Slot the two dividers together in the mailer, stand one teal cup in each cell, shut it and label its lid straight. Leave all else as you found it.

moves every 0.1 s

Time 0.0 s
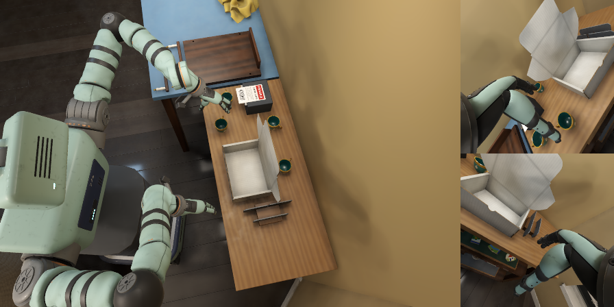C569 R467740291500600500600500493081t513490603i518589604m503590605e450649235 L480726378500600500400500507081t513510603i518411604m503410605e401681429

R499499499 L498498499
R499499491500498500500
R501501478500494500500
R502502465500491500500
R503503456500489500500
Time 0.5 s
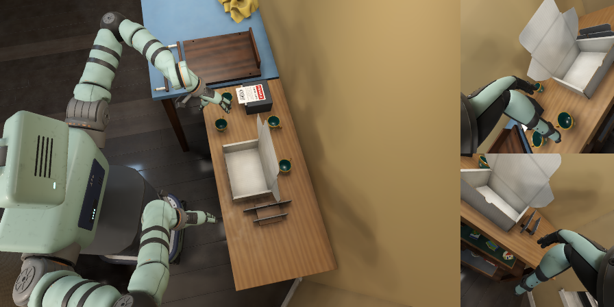C569 R468741280500600500600500504081t513490603i518589604m503590605e448649225 L480726378500600500400500507081t513510603i518411604m503410605e401680429

R503504452500487500500
R502504452500487500500
R502503453500487500500
R503503453500487500500e468516439
R503504452500488500500e462525438
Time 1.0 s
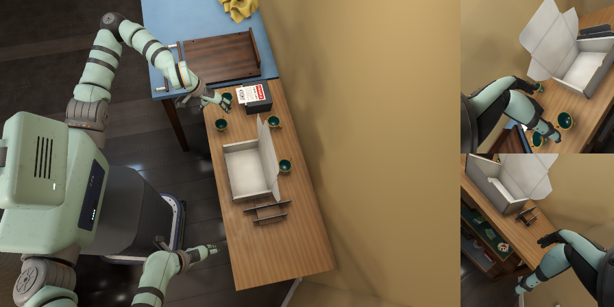C569 R470744254500600500596500529081t513490603i518589604m503590605e435653193 L480726378500600500400500507081t513510603i518411604m503410605e401681429

R503504451500488500500e457524446
R503503452500487500500e455520457
R503503453500487500500e457516467
R503503460500489499500e467511479
R503502469499492499500e479504489
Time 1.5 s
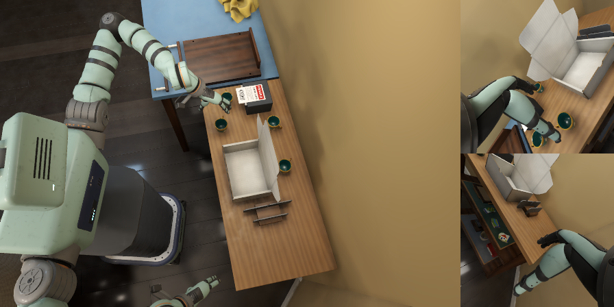C569 R471746229500600501587499549081t513490603i518589604m503590605e411663171 L480726378500600500400500507081t513510603i518411604m503410605e401680429

R501501481499495500500 L499499501
R500499493
hold
hold
hold
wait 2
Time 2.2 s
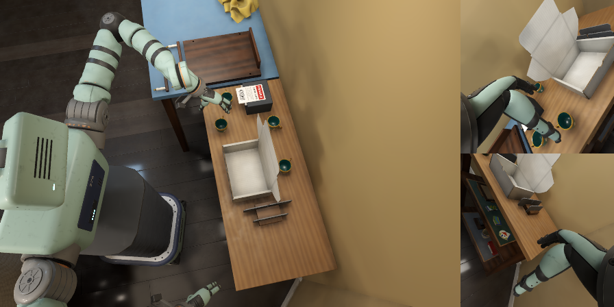C569 R472747226500600500585500552081t513490603i518589604m503590605e408663170 L480726378500600500400500507081t513510603i518411604m503410605e401680429

R498498500
hold
R498498500
hold
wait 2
R499498502501501501500
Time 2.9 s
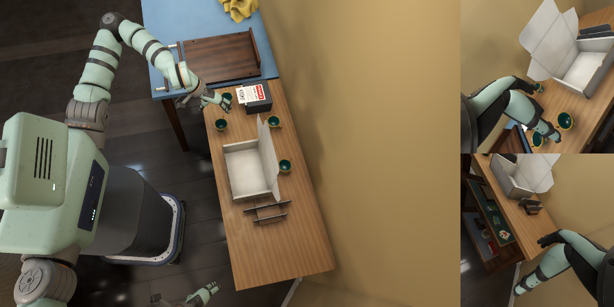C569 R471746226500600500585500552081t513490603i518589604m503590605e408663169 L480726378500600500400500507081t513510603i518411604m503410605e401680429

R499497505504503502500
R499495509508506503500
R499492514513509506500
R499489518517511508500
R500486522521514510500e502504499
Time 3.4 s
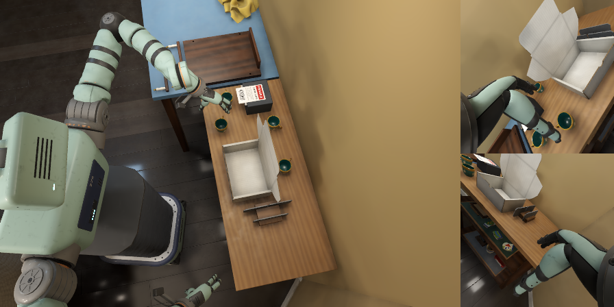C569 R471743235491597524593499537081t513490603i518589604m503590605e409664170 L480726378500600500400500507081t513510603i518411604m503410605e401680429

R501481526524517513500e503506499
R502476528528520515500e503507499
R504471529532522517500e503508499
R507466529535523520500e503506499
R511461527538525523500e504509499
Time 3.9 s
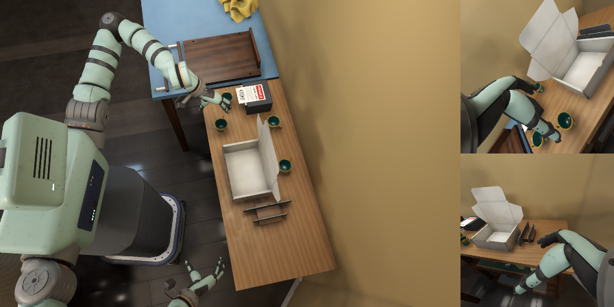C569 R475726252486560578598521502081t513490603i518589604m503590605e410667169 L480726378500600500400500507081t513510603i518411604m503410605e401680429

R515455523541526526500e502508498
R518451517544527529500e502509498
R522450510546528531500e502510498
R524450501548527533500e501511498
R525453493550526535500
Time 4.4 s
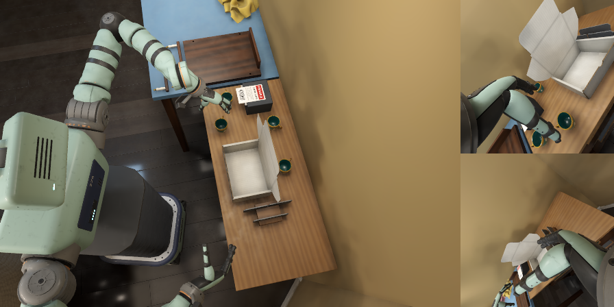C569 R488697258524479595566575500081t513490603i518589604m503590605e410671168 L480726378500600500400500507081t513510603i518411604m503410605e401680429

R527457485552526538500
R526464479553524539500e501512498
R523473474553523540500e499513497
R519482471553521541500e498512497
R515489472554519541500e498511496
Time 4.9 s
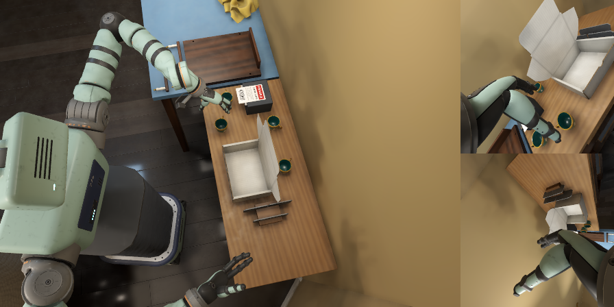C569 R504681242585455527517572567081t513490603i518589604m503590605e409676166 L480726378500600500400500507081t513510603i518411604m503410605e401680429

R509497474553518541500e498512498
R504503476551518540500e497512497
R498509479549518540500e497509498
R493516481546520541500e497508498
R487521483541522541500e497505498
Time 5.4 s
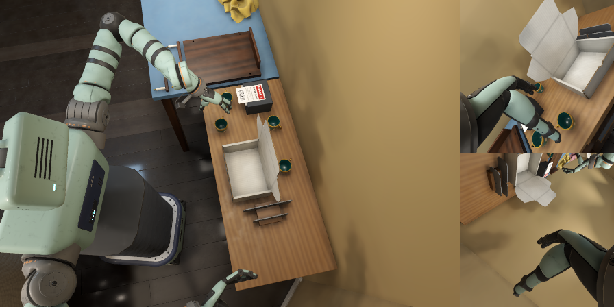C569 R504690228593530479522499597081t513490603i518589604m503590605e406681165 L480726378500600500400500507081t513510603i518411604m503410605e401680429

R480524486537523541500e498505499
R474524490532523540500e498503499
R470521495527521537500e498502499
R468516498522519533500e499504499
R468512500518517530500e499503499
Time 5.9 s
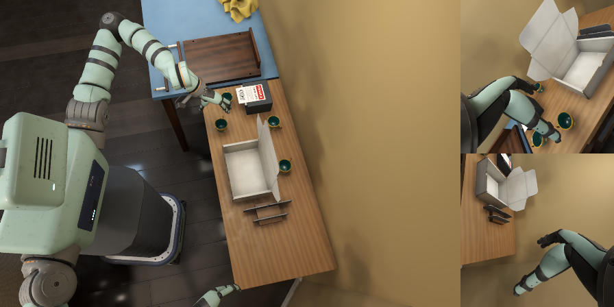C569 R487703225540590485568482571081t513490603i518589604m503590605e404683164 L480726378500600500400500507081t513510603i518411604m503410605e401680429

R470509501515515526500e500503500
R473506501512513522500e500503500
R477504501509510519500e501503500
R481501501506507515500e501501500
R486500501504505510500
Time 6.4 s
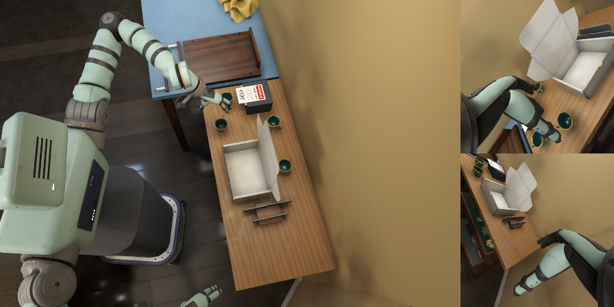C569 R473707226504600499584497554081t513490603i518589604m503590605e403683164 L480726378500600500400500507081t513510603i518411604m503410605e401680429

R491500500502503506500e501502500
R495499500501501503500
hold
hold
hold
R498495500e499494500 L498495501e500493499
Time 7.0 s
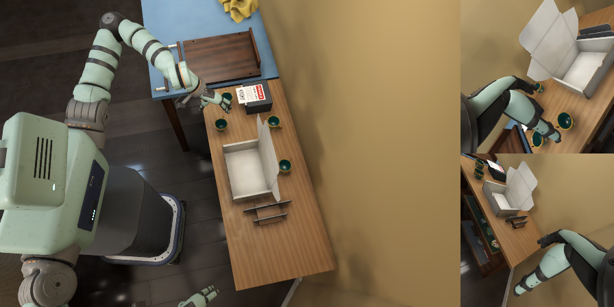C569 R472707226500600500585500552081t513490603i518589604m503590605e403683164 L480726378500600500400500507081t513510603i518411604m503410605e401680429

R498487500e496482501 L498487500500500499500e498474497
R497479500500500499500e495474502 L497478500e497453494
R497474499e496471502 L496473501e496450493
R498474499e499475502 L496473502e497469497
R499478500e501481502 L498478501e500492503
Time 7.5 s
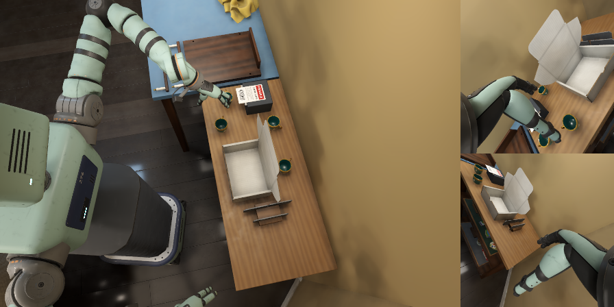C569 R471696226501600500585499552081t513490603i518589604m503590605e400670164 L480715378501600500400501507081t513510603i518411604m503410605e399661426

R501481500e500481502 L500481501e502500505
R501484500e499480502 L500484501e503499504
R500489501e500483502 L499489500e503497502
R500496500500500501500e501491501 Le502499501
L499499499
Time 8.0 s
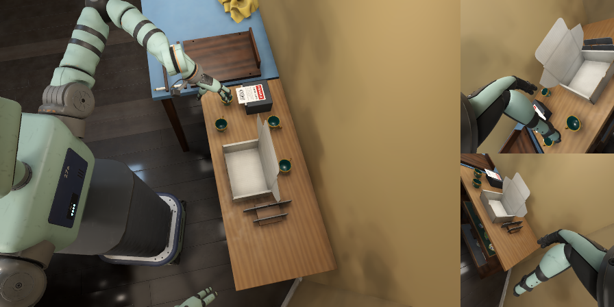C569 R472689227500600500585500552081t513490603i518589604m503590605e400661165 L480708378501600500400501507081t513510603i518411604m503410605e400659428

L500499500500500501500
L500498500
hold
B501501502
B509504511
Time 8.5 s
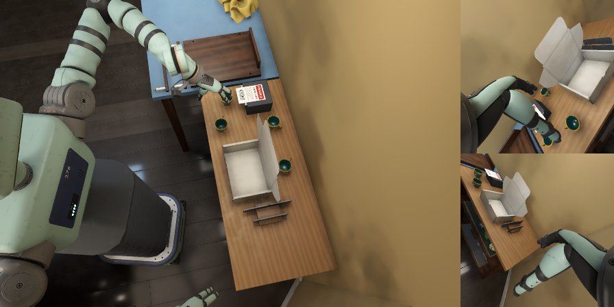C569 R472689227500600500585500552081t513490603i518589604m503590605e400661165 L480708378500600500400500507081t513510603i518411604m503410605e400660428

B522511526
L504501502500500500500 B535518541
B543523551
B546525554
B544523551
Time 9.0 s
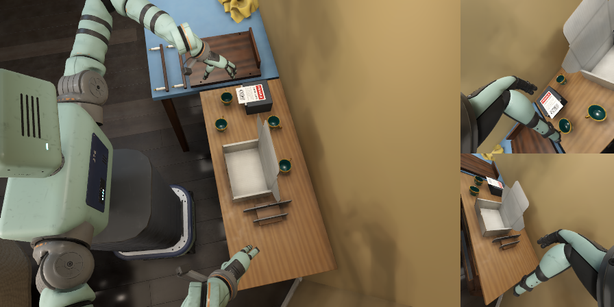C569 R502690254499600500576501565081t513490603i518589604m503590605e440661182 L486709405500600500400500491081t513510603i518411604m503410605e398660441

B536519543
B524513529
B509505512
hold
hold
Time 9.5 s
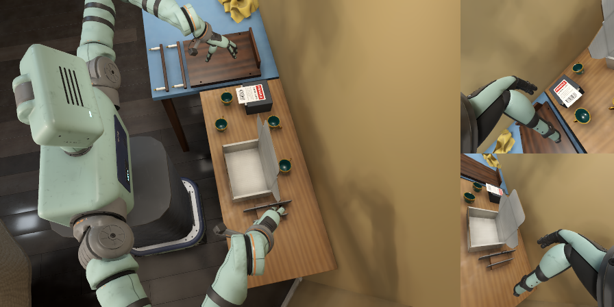C569 R515689272500600500570500572081t513490603i518589604m503590605e460660193 L486708421500600500402500482081t513510603i518411604m503410605e395658448

hold
hold
hold
hold
hold
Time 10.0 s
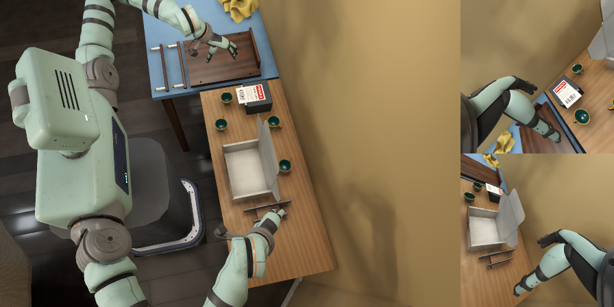C569 R516689272499600500570501572081t513490603i518589604m503590605e461661194 L487709420500600500402500482081t513510603i518411604m503410605e396660449

hold
hold
R507511505500495500500t500502501i500498501m500497500
R516524512499489500500t500508501i500492501m500492500
R522532517499486500500t500511501i500489501m500488500
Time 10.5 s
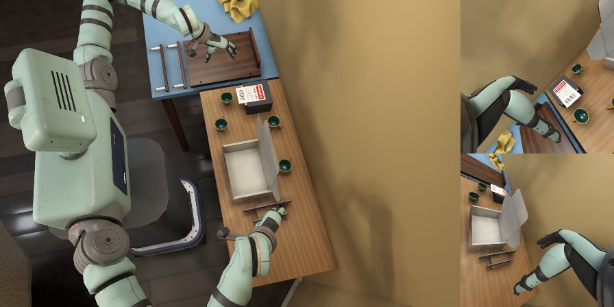C569 R519695273499600499564501577081t513492604i518586605m503586605e465666196 L486708420500600500402500482081t513510603i518411604m503410605e396660449

R523536518499484499500t500512500i500488500m500488500
R523538518499482499500t500512500i500489500m500488500
R523538519499482499500t500512500i500489500m500488500
R524539519500483499500t500514500i500488500m500488500
R524539519500483500500t500513500i500489500m500488500
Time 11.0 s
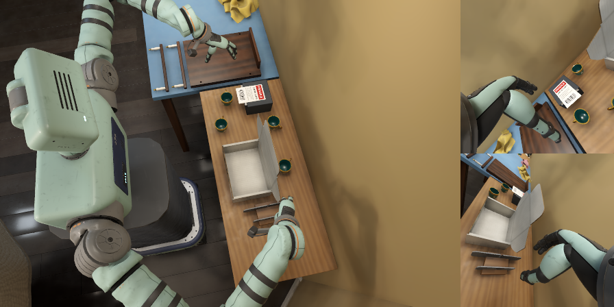C569 R533716284500600498535502594044t513511605i518567606m503567605e478684210 L486708420500600500402500482081t513510603i518411604m503410605e396659448

R523539519500483500500t500511500i500488500m500488500
R521539519500483500500t500509500i500494500m500495500
R515542519500482500500t500503500i500494500m500495500
R509543519500482499500t500503500m500497500
R504544518501483498500t500504499i500495499m500497499
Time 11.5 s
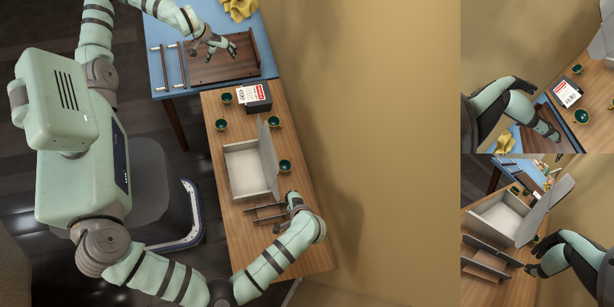C569 R543740295499600498502502600021t513522605i518555606m504556605e486697231 L486708420500600500402500482081t513510603i518411604m503410605e396659448

R499543518501484499500t500501500i500499500m500499500
R497536514500487499500
R497526510500490499500
R498513505
R499503501500499499500
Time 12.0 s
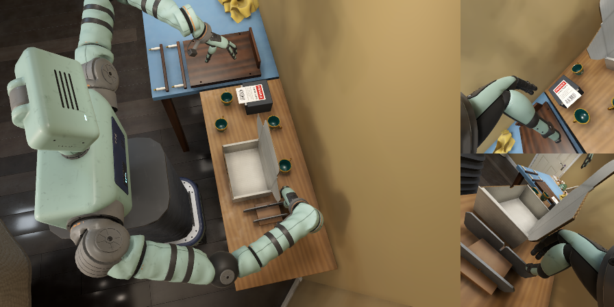C569 R543758302500600499480501598019t513524605i518554606m504555605e487704245 L486708420500600500402500482081t513510603i518411604m503410605e396659448

hold
R499498499500500500500
R499498499
hold
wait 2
R499498498
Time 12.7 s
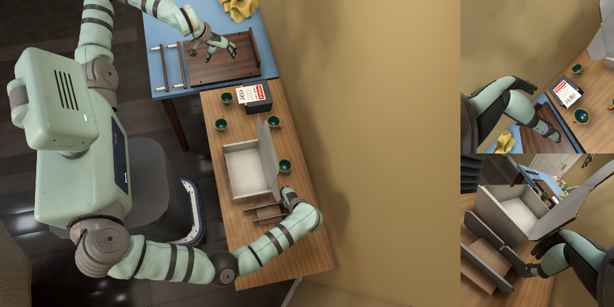C569 R543758302500600499480501598019t513524605i518554606m504555605e487704246 L486708420500600500402500482081t513510603i518411604m503410605e396659448

hold
hold
hold
R500506500
R500515500
R499518499
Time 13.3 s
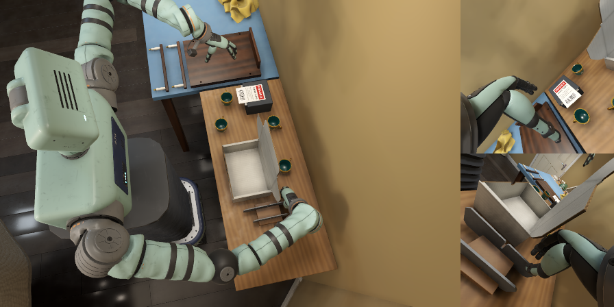C569 R543761302500600499480501598019t513524605i518554606m504555605e487705247 L486708420500600500402500482081t513510603i518411604m503410605e396659448

R499516499
R499508499
R498501499
hold
R499498499
